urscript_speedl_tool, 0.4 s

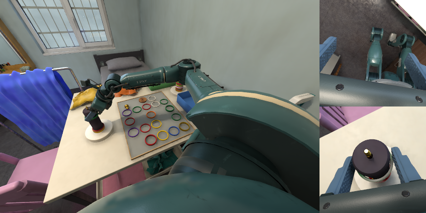R -327 355 359, -70 71 -11, -17 -1 99, 59. L -391 146 -48, 0 100 0, 65 0 76, 110. Base. Head -50 41. Camera 489, 0 65 76, 100 0 0

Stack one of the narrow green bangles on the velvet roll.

speedl(in_tool([-0.108, -0.002, 0.107, 0.00, 0.00, 0.00]), a=5) # right
rq_move(139) # right
speedl(in_tool([0.000, 0.000, 0.000, 0.00, 0.00, 0.00]), a=5) # left
rq_move(0) # left
set_base([0.000, 0.000, 0.000])
set_head([0.00, 0.00])
